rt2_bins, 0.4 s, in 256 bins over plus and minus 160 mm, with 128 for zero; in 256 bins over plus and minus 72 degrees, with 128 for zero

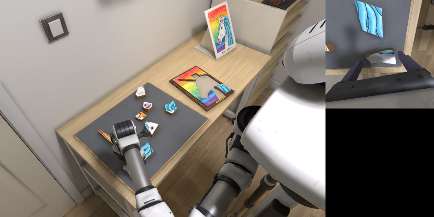R 555 237 53, 0 1 -100, -98 -20 0, 101. Base. Camera 188 458 842, 45 -49 -74, -74 -67 0

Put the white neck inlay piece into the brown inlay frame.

0 128 127 119 128 128 128 21 128 128 128
